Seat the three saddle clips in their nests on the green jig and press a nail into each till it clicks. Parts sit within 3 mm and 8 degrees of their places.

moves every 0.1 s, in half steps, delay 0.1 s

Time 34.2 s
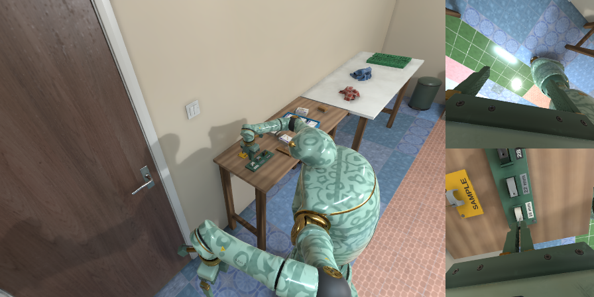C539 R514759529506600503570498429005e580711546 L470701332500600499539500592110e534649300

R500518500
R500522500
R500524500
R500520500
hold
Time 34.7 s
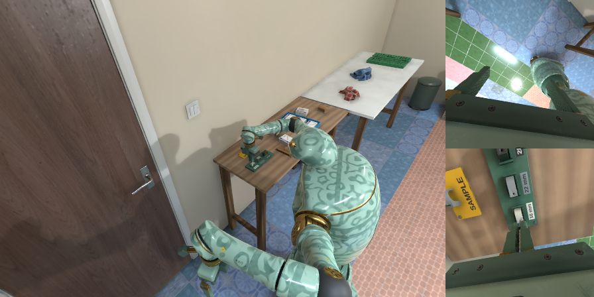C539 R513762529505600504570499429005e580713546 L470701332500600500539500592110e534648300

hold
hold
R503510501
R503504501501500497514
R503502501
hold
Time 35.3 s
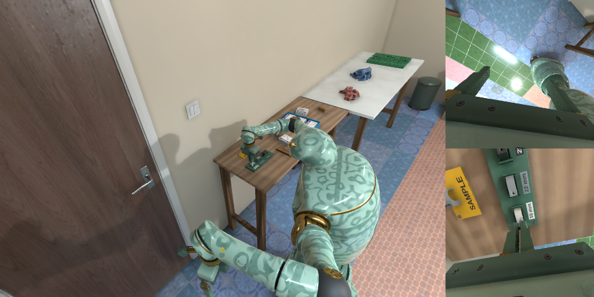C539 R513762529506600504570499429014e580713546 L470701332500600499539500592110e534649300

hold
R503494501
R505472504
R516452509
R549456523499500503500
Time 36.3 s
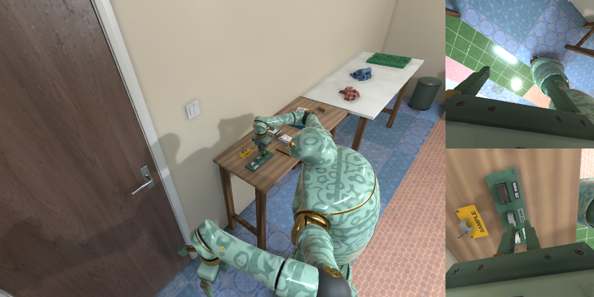C539 R534754539503600503570499429019e603705549 L470701332500600499539500592110e534649300

R600500549499500503500
R601500551498500504500
R600502549
R593508546497502502500e575458458
R568520534
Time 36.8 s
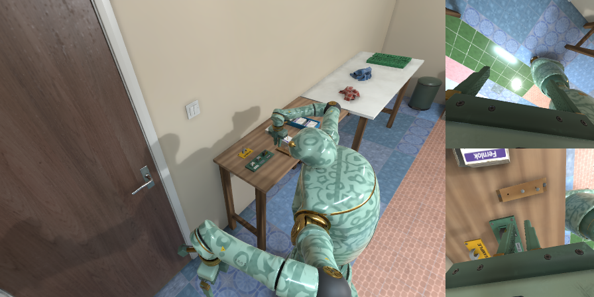C539 R560754553501600501570500429019e630690541 L470701332500600500539500592110e534649300

R542530520
R518522509
R507508503
hold
hold
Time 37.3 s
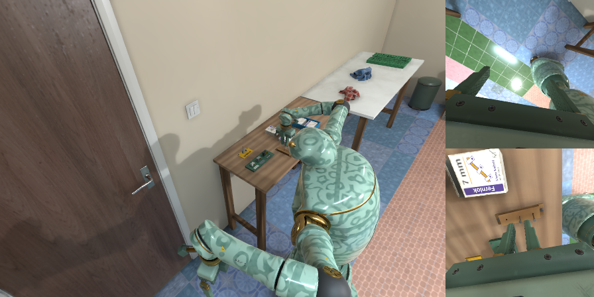C539 R570759558500600500570500429019e637687536 L470701332500600499539500592110e534649300

R498512501
R498524501
R501526502
R501522502
R500514500
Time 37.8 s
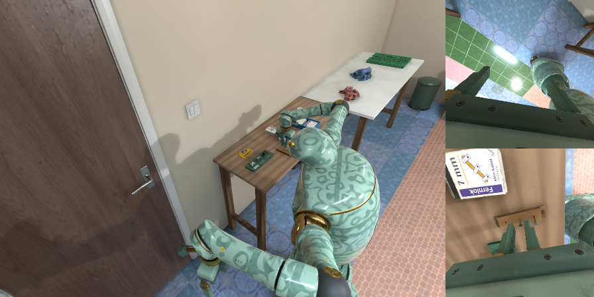C539 R570763558500600500570499429019e636687537 L470701332500600499539500592110e534648300

hold
hold
R502498499501500502481
hold
hold
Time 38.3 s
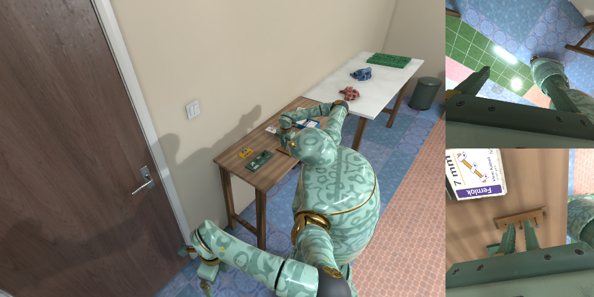C539 R570765558500600500570500429006e636688537 L470701332500600499539500592110e534648300

hold
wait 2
R500476500
R497450499
R484430491
R466424484
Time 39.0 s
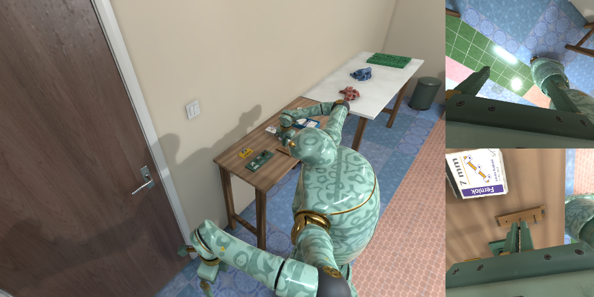C539 R570760558500600500570501428005e637686536 L470701332500600499539500592110e534648300

R440436475
R417454466
R404474460499500498500
R400488458
R399498459
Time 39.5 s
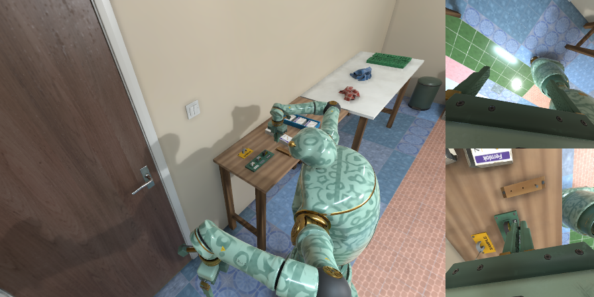C539 R553745551500600500570500428005e625692543 L470701332500600499539501592110e534648300

R399504459
R404516460e395544515
R414526464
R440536475
R470542487
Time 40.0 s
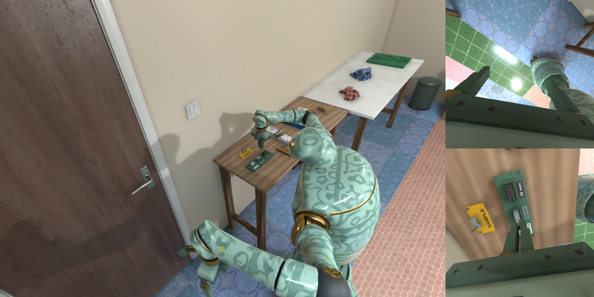C539 R528748541501600500570499428005e598706549 L470701332500600499539501592110e534649300

R492530496
hold
hold
hold
R501504502503498498500
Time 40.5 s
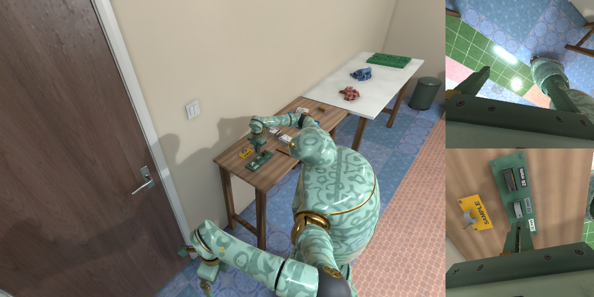C539 R524754539500600500570500428005e595709548 L470701332500600499539500592110e534649300

R501508502506498494500
R500510500504500495500
R500510500
R501514502
R501514502
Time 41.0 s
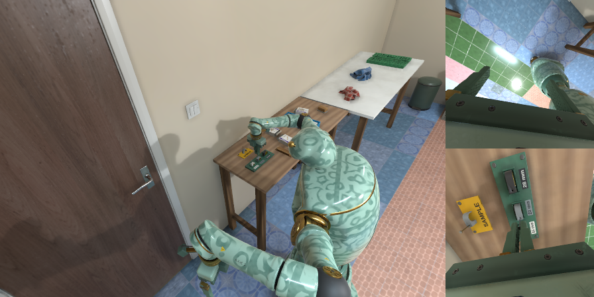C539 R524756539503600503570500429005e593710548 L470701332500600499539500592110e534649300

R502516499
R501518497
R501522497500500500500
R502526499
R500522500
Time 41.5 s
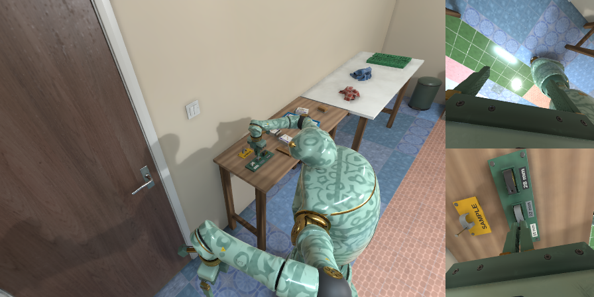C539 R524760539502600503570501429005e594711548 L470701332500600500539500592110e534649300

hold
hold
R503518501
R503516501
R503510501
R503504501499500498514
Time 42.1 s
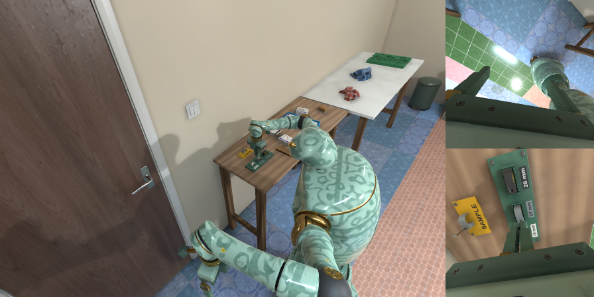C539 R524760539502600503570501429005e594712548 L470701332500600500539500592110e534649300

R503502501
hold
hold
R502494499
R508474502
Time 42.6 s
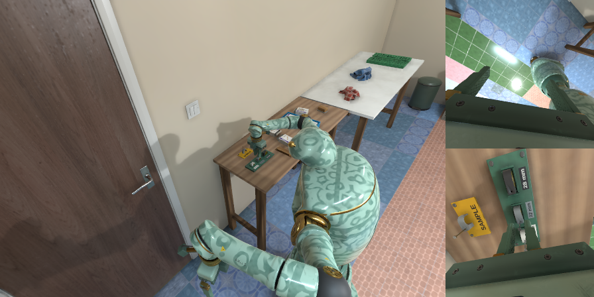C539 R524760539503600503570500429019e594712548 L470701332500600499539500592110e534649300

R523456506
R559464513
R593484520498500501500
R610496525
R611498527497500502500
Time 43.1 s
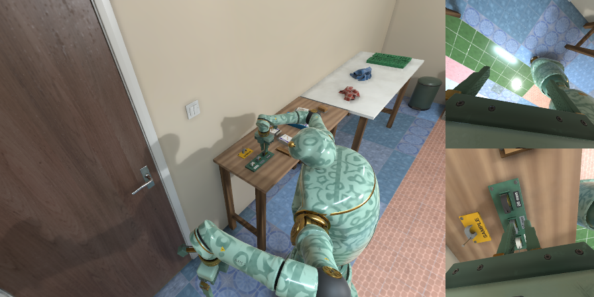C539 R538754542502600502570500429019e606705548 L470701332500600500539500592110e534649300

R611500527
R611500527498500501500
R609502526498500501500
R603506525498500501500e578444444
R577520519
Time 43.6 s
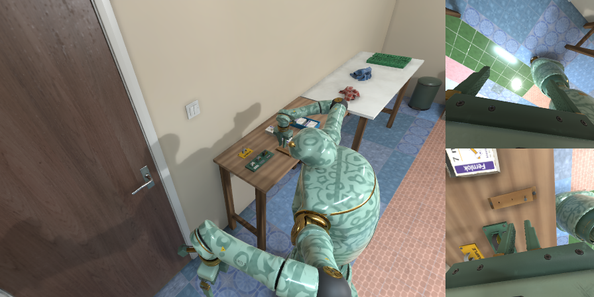C539 R567754550500600501570500429019e634684538 L470701332500600500539500592110e534649300

R547530510498500501500
R521522506
R507508503
hold
hold
R499510498
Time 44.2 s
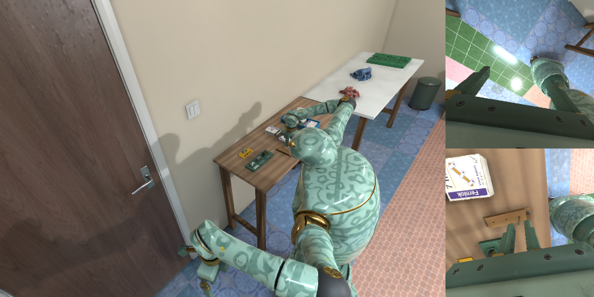C539 R576759552500600500570500429019e642680532 L470701332500600499539500592110e534648300

R496522498
R497526499
R498522501
R502514499
hold
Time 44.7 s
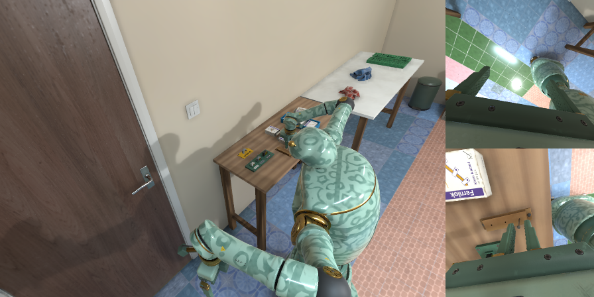C539 R576764552500600500570500429019e640681533 L470701332500600499539500592110e534648300

hold
R501498502500500500481
hold
hold
hold
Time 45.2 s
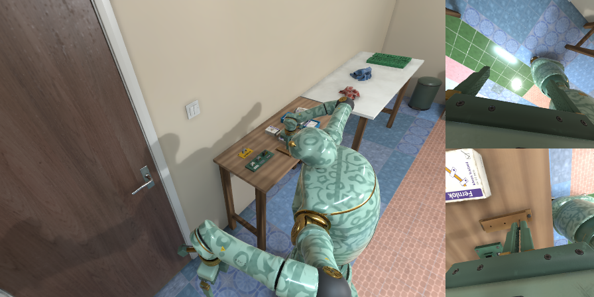C539 R576764552500600500570500429005e640681533 L470701332500600499539500592110e534648300

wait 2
R500476500
R497450499
R482428498
R462420497
R433434496
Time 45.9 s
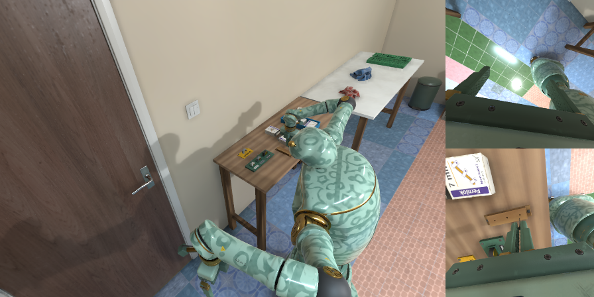C539 R574755552500600500570500429005e641679532 L470701332500600499539500592110e534648300

R410456498
R394478496
R390494494
R390510494
R399520495
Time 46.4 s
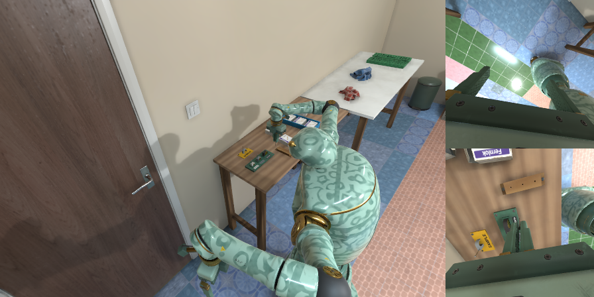C539 R551745551500600500570500429005e623692544 L470701332500600499539501592110e534648300

R428532497
R462540497
R486528497
hold
hold
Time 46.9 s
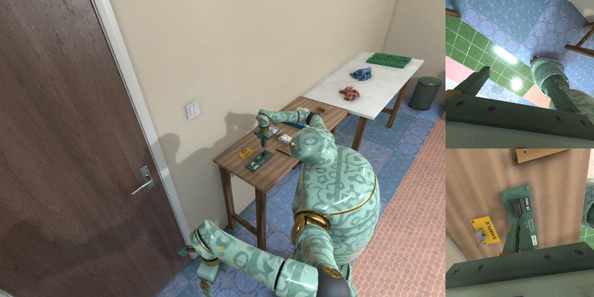C539 R535752550500600500570500429005e607708548 L470701332500600499539500592110e534648300

hold
R499504503497500499500
R498508504493500500500
R498510501
R500510500
R502512499
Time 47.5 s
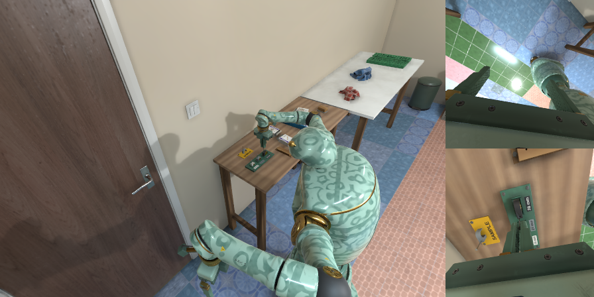C539 R535754550500600496570498429005e607708548 L470701332500600499539500592110e534648300

R502516499
R500516500
R500518500e503498501
R500522500
R500526500
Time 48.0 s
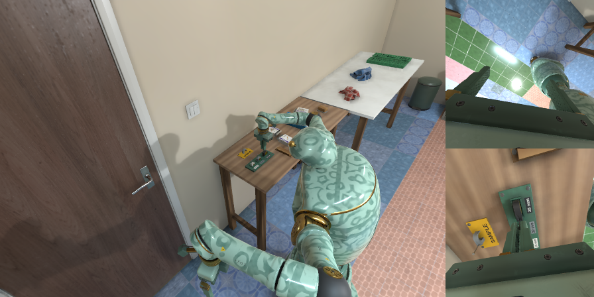C539 R535757550500600497570498429005e607709548 L470701332500600500539500592110e534648300

R500522500
hold
hold
R503510501
R503504501499500498514
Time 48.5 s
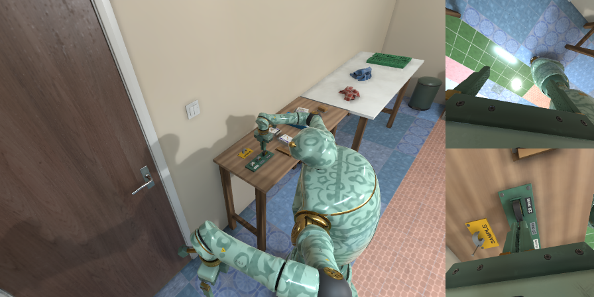C539 R535758550499600497570499429005e607709548 L470701332500600500539500592110e534649300

R501502502
R500500500
hold
R502494499
R500472500
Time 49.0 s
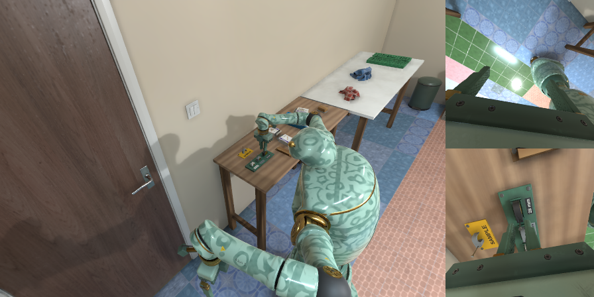C539 R535759550500600496570498429019e607709548 L470701332500600499539500592110e534649300

R500446500502500499521
R500422500503500501500
R503412501504500499500
R503422501504500499500
R500444500
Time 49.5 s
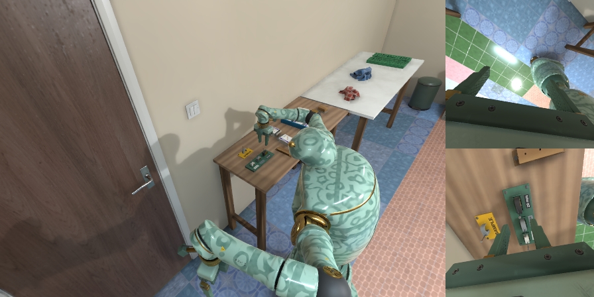C539 R535744550500600499570499429040e606705548 L470701332500600499539500592110e534649300

R500470500
hold
hold
hold
hold
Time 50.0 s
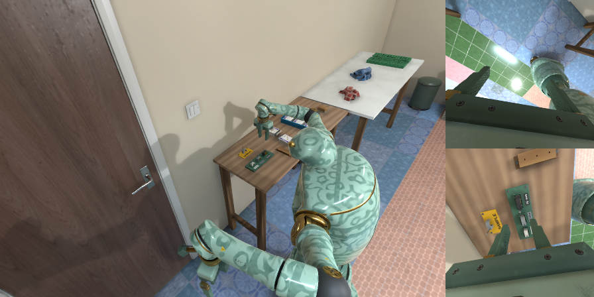C539 R535736550500600500570500429040e604703549 L470701332500600499539500592110e534649300

hold
hold
hold
hold
hold
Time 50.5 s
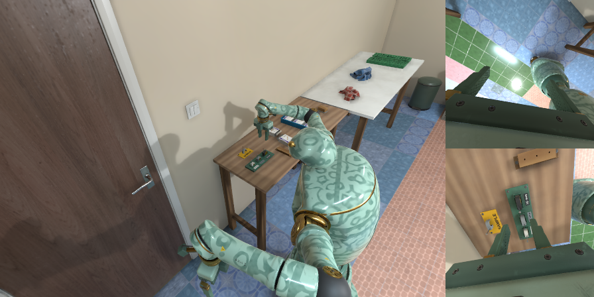C539 R535736550500600500570500429040e604703549 L470701332500600499539500592110e534649300

done
